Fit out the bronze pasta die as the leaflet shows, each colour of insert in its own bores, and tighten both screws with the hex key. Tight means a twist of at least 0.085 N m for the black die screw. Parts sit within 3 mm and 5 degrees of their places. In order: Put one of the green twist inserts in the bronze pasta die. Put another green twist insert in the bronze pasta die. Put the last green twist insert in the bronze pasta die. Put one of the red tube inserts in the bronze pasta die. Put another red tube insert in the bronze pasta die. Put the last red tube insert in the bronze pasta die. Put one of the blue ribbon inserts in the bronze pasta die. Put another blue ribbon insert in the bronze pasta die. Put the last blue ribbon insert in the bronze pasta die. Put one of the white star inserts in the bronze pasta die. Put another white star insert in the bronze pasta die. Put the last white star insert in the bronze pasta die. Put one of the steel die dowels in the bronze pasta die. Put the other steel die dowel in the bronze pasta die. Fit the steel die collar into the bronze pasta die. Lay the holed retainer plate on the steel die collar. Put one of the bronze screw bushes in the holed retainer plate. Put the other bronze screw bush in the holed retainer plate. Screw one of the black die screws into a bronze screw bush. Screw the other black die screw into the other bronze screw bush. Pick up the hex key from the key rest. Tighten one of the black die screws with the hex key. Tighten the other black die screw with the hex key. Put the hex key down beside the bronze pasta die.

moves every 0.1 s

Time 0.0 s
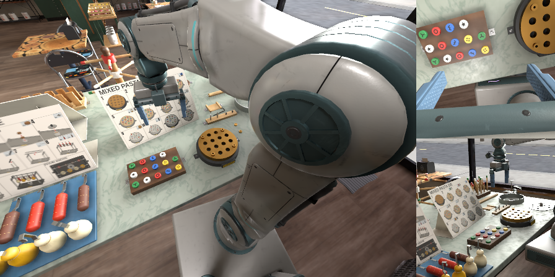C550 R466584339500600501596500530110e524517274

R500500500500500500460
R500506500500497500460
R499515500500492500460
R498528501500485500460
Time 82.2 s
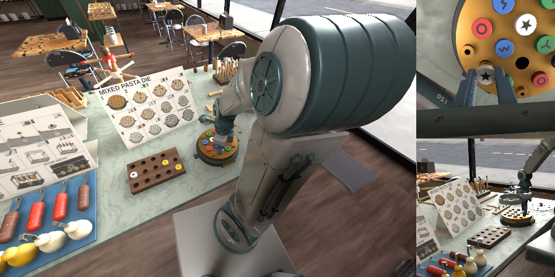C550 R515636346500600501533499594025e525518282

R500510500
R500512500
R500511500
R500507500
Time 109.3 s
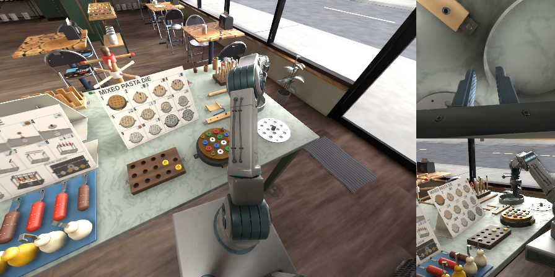C550 R563639431500600500533500594026e528560352

R501528499
R501526499
R500521499
R499518499
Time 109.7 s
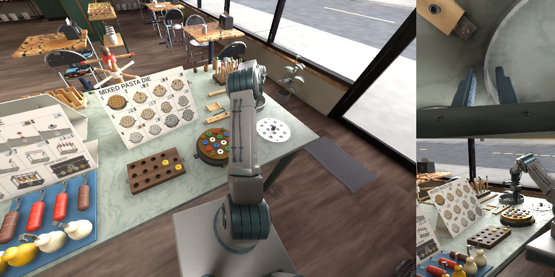C550 R563650431500600500533500594026e528563354

R500511500
R500505501
R500501500
hold
hold
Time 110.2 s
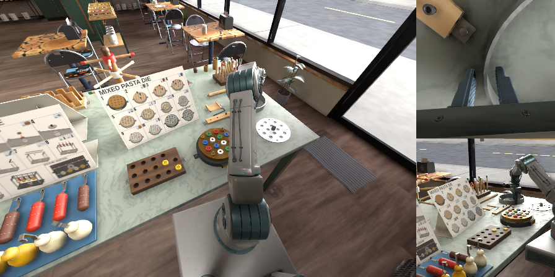C550 R563652431500600500533500594026e528564355

R500500500500500500474
hold
hold
hold
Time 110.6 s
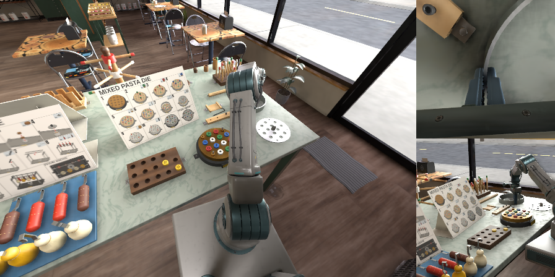C550 R563652431500600500533500594004e528564355

R500498500
R500490500499501500500
R500479499500502500500e496494497
R499462499502505500500
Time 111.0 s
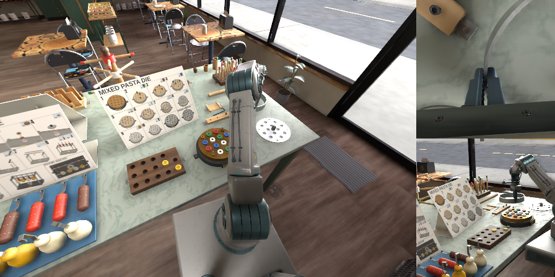C550 R562647430499600497535503593004e528564354

R494450495503507499500
R484452483503509499500
R473466471502511499500
R467481463502511499500
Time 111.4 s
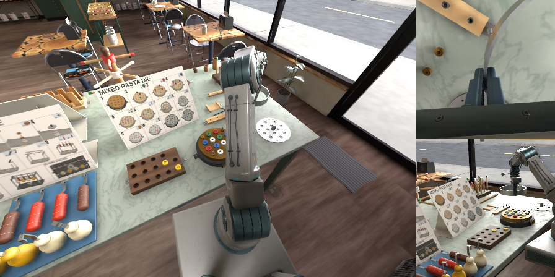C550 R554630421499600498550502587004e522551346

R464491460502510499500
R464495458501509499500e473469462
R464495458501509499500
R464495459502509498500
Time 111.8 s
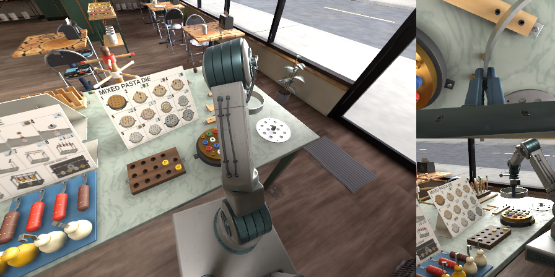C550 R538629403499600498562502578004e511538330

R464495459502510498500
R463495459501510499500
R464495459501509499500
R464495459501509499500
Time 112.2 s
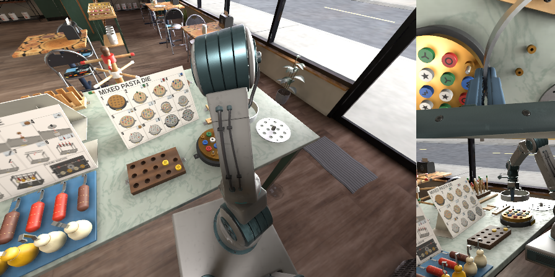C550 R522628385499600499574502567004e507528312

R464495458501509498500
R464496458501509498500
R464496459501509499500
R464496459501510499500
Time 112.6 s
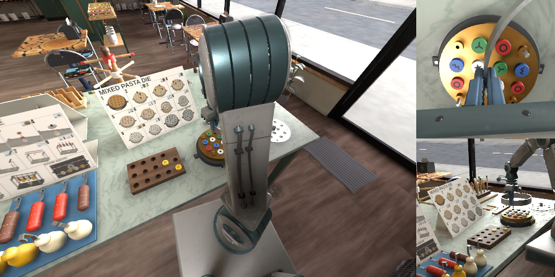C550 R506627367499600499583502555004e510521295

R464496460501509498500
R467496462501508498500
R472497468501507498500
R482503480501504499500
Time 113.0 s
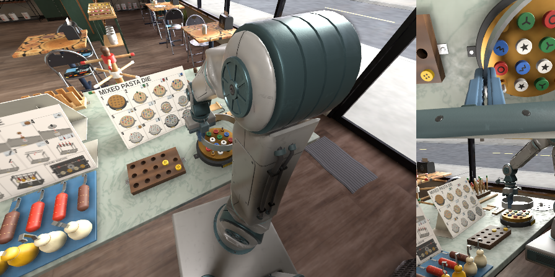C550 R492626352499600499590502544004e518518284

R492509492501501499500
R499507499
R501501500501500497500
hold
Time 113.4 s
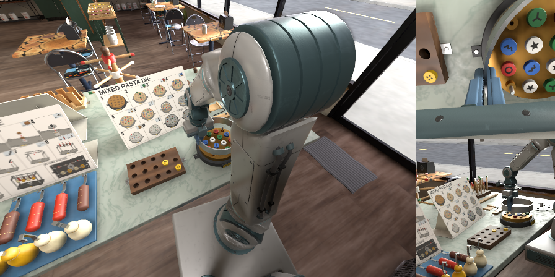C550 R491629350498600499590502544004e517519285

R501498501501500497500
R501499501501500497500
R501505501
R500512500502500497500
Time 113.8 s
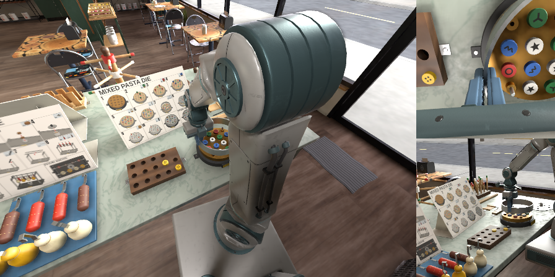C550 R491631351499600499590501544004e516519285

R501516501
R501516501
R501512500e484504505
R501508500e488503504
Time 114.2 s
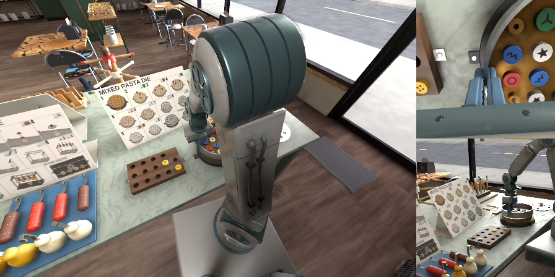C550 R491638350499600500590501544004e510520288

R500506500e493503504
R501505500e494503503
R501505500500500500500
R500506500499500499500
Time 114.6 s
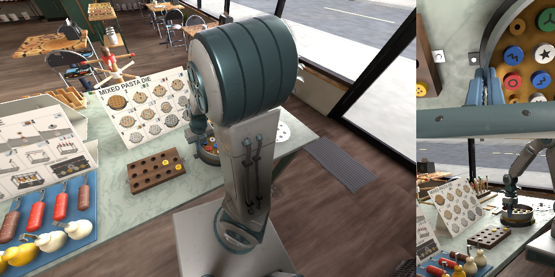C550 R491640351498600500590502544004e509520289

R500505500499500498500
hold
R501497500
hold
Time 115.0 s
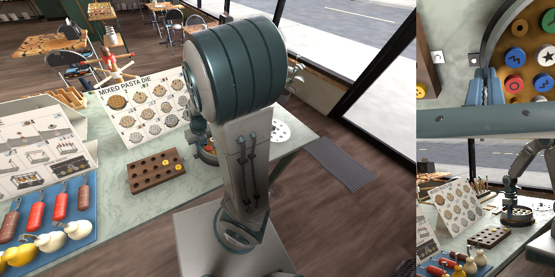C550 R491642350498600499590502544004e507521290

R501500501500500500510
R501500500500500500506
hold
R500500500
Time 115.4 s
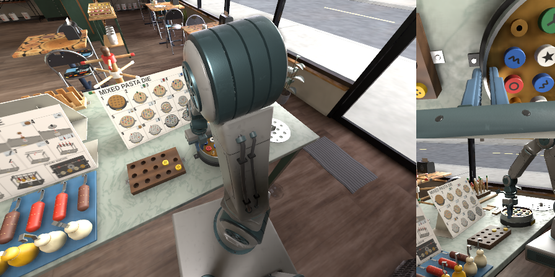C550 R491642351498600499590502544010e507521291

hold
hold
hold
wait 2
R500490500
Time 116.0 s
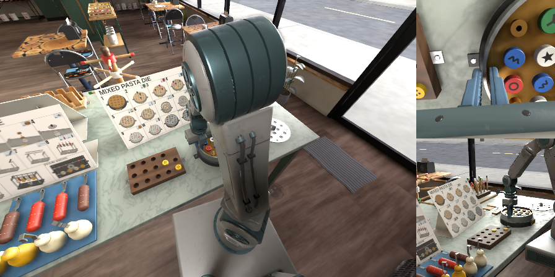C550 R491642351498600499590502544010e507521291

R501480500500501500500
R506477502500505500500
R514481506500510500530
R528489513500515500500
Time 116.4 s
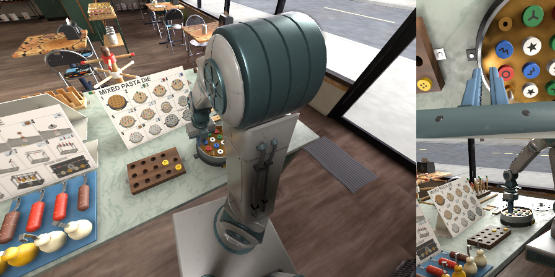C550 R494633352498600499593502536019e514519287

R542495519500519500500
R549498522500521499500
R551498522500522499500
R551497522500522499500
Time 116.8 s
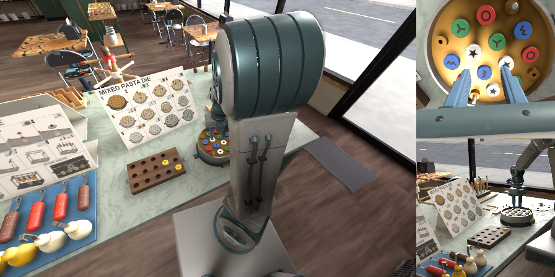C550 R514631361498600500600502506040e515520291

R551498523500522499500
R550498523500522499500e489508526
R550498522500522500500e490510529
R550497522500522500500e494512532
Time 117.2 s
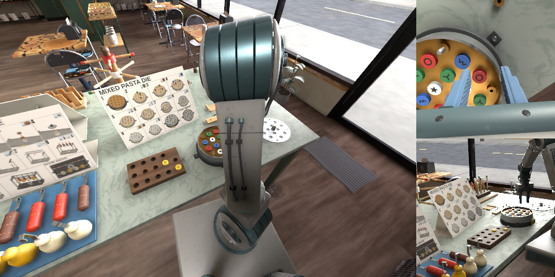C550 R537630370498600500596501473040e511523302

R551498523500522499500e498514535
R551498523500521499500e501516537
R551498522500521499500e505517538
R551498522501522499500e509519538
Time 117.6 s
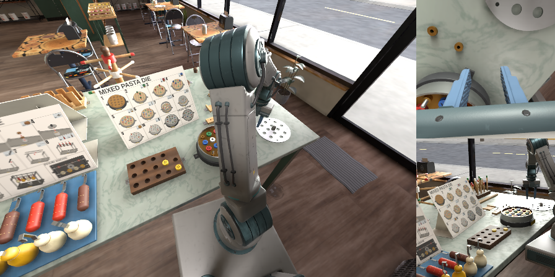C550 R559629380499600499582500443040e512530318

R550498522501522499500
R550498522500522499500
R550498522500522500500
R546500520500520500500
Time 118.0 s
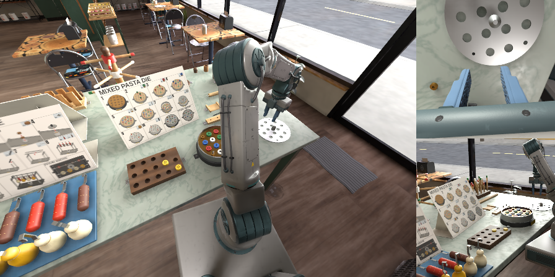C550 R581628389499600500558500419040e519540335

R540502516500517499500
R524509510501511499500
R510515505
R502511501
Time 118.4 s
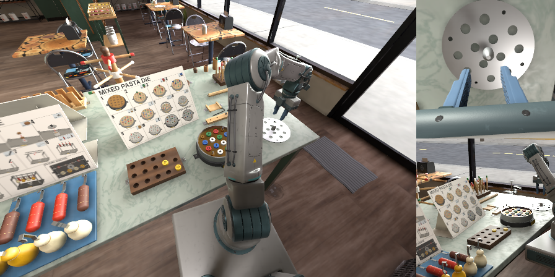C550 R593632394500600500544500410040e526547343

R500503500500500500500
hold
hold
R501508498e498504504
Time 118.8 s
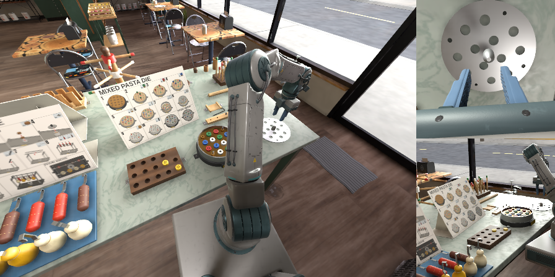C550 R593632394500600500543500410040e526548343

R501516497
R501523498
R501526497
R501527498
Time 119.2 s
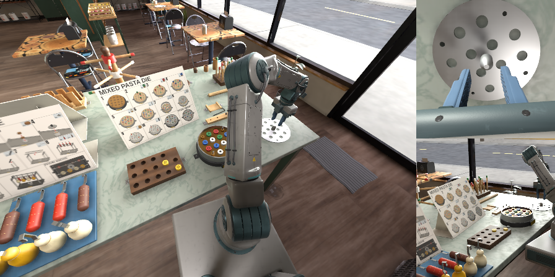C550 R593642393500600500543500410040e527551346

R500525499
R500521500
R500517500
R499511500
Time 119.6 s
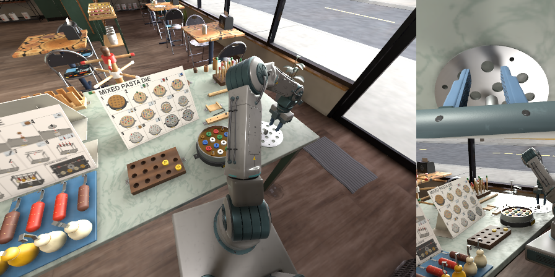C550 R593651393500600500544500410040e528555349

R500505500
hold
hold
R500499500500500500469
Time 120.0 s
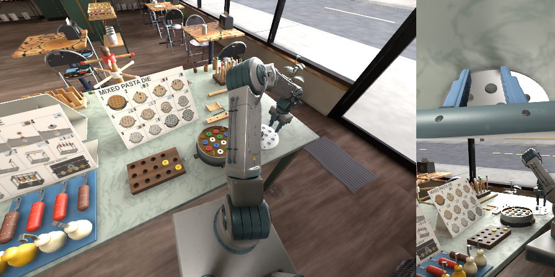C550 R593653393500600500544500410040e528555349

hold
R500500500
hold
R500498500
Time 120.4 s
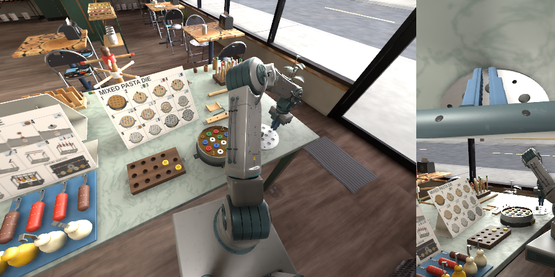C550 R593653393500600500544500410008e528555349

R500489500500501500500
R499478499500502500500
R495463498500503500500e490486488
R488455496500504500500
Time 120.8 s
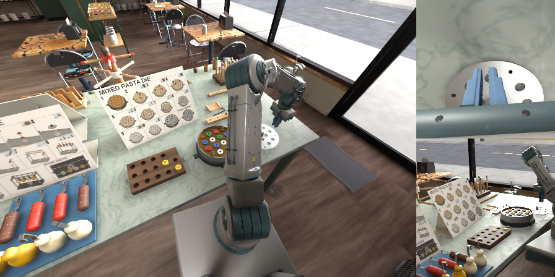C550 R592643393500600500541500409008e526551346

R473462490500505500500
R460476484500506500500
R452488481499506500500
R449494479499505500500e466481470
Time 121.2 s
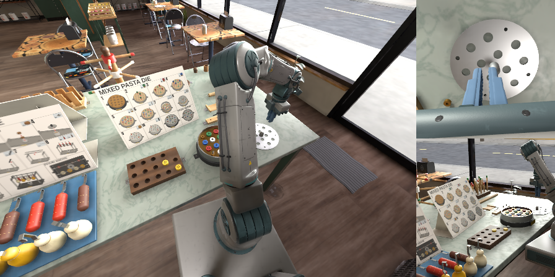C550 R577631387500600500533500406008e514540334

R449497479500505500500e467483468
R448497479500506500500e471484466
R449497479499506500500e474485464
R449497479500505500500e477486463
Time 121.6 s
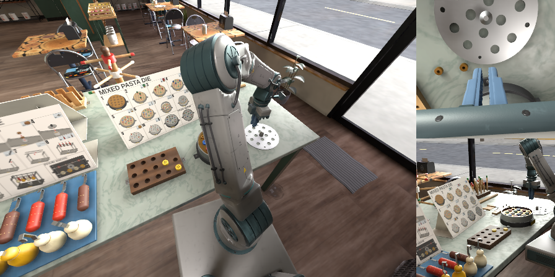C550 R554630378500600500525500403008e501533319

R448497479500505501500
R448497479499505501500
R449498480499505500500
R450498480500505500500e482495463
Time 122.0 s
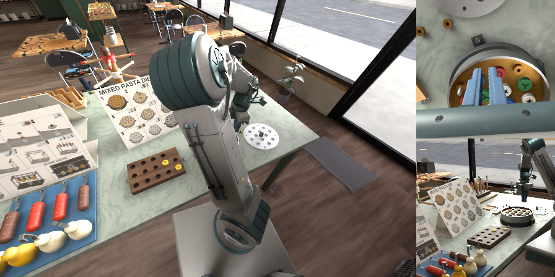C550 R532629369500600500518500402008e493528301

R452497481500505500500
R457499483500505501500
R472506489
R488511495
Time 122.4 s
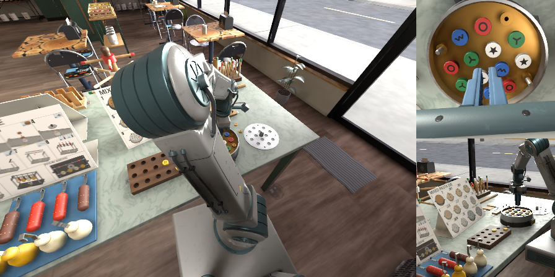C550 R514629362500600501511501401008e487527290

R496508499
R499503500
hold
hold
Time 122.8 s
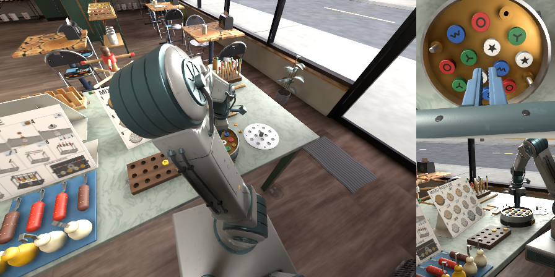C550 R513632361499600501511501401008e486528290

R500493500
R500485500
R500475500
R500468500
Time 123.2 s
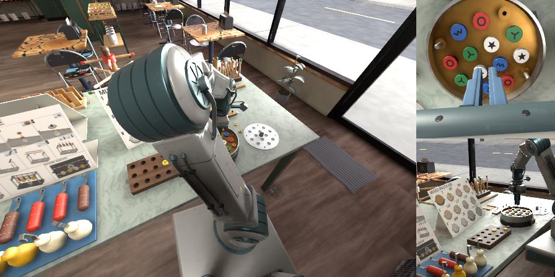C550 R513625361499600501511501401008e488527287

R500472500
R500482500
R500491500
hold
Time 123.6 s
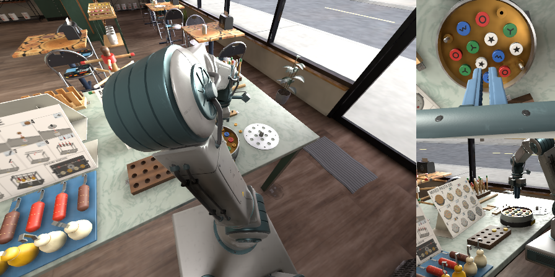C550 R513616361499600501511501401008e489525283

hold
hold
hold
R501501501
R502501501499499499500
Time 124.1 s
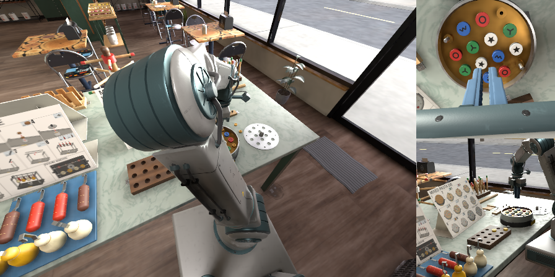C550 R513617362499600500511500401008e489525283

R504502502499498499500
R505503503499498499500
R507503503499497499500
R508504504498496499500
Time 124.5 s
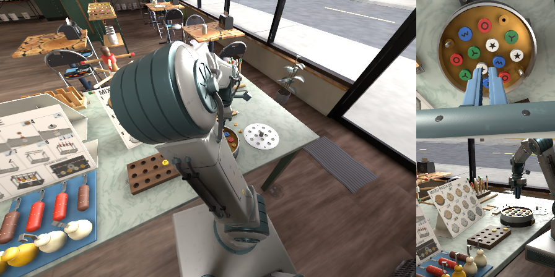C550 R516618363501600498516498401008e489526286

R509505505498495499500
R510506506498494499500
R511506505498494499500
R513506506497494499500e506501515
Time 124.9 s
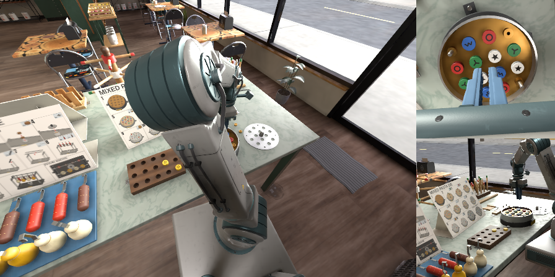C550 R520621365503600495524495403008e491526291

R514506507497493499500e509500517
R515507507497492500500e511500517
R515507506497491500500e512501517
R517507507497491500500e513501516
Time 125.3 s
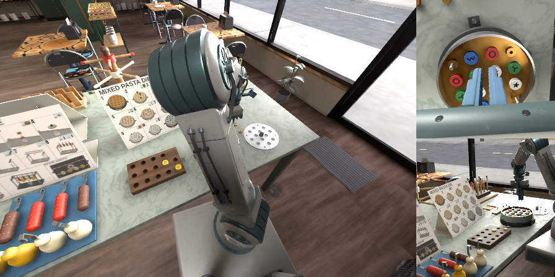C550 R527623368504599491536490407008e495526299

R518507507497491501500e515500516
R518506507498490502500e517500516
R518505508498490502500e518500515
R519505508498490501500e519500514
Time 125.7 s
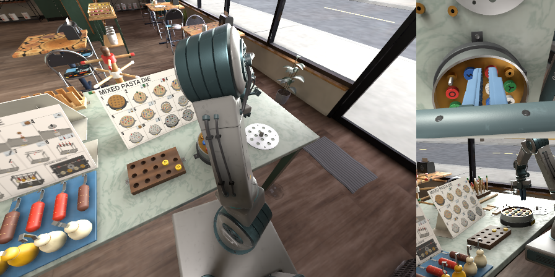C550 R535626371503599487550487414008e502527306

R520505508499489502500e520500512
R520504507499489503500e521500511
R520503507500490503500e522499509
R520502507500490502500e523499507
